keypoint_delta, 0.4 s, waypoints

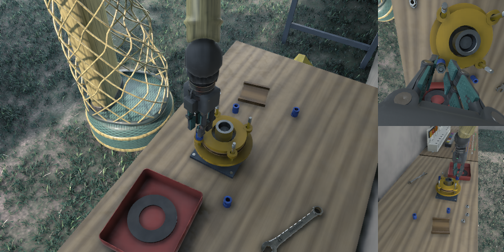R 30 661 553, 0 100 0, 71 0 -70, 25. Camera 815, 0 77 64, 100 0 0

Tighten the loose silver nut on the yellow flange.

R500500499514501479485501521
